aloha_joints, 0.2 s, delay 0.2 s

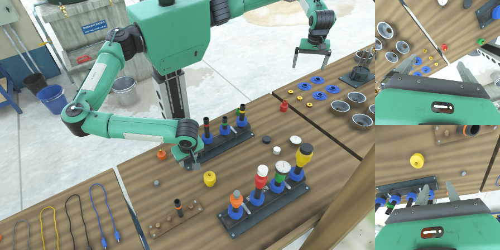R joints 79 43 -88 96 -89 93 -126, 570 -222 206, -20 1 -98, -2 -100 0, 45. L joints 122 77 -121 112 96 -88 -14, 491 455 319, 0 0 -100, -73 -69 0, 108. Torso joints 776. Base. Camera 1093 -415 983, -64 26 -72, 48 87 -11
[2.121, 1.351, -2.106, 1.954, 1.676, -1.528, -0.243, 0.99, 1.386, 0.751, -1.531, 1.678, -1.551, 1.615, -2.199, 0.41, 0.776, 0.000, 0.000, 0.000]

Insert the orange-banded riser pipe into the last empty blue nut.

[2.121, 1.351, -2.106, 1.954, 1.676, -1.528, -0.243, 0.99, 1.350, 0.821, -1.533, 1.511, -1.702, 1.457, -2.528, 0.41, 0.776, 0.000, 0.000, 0.000]
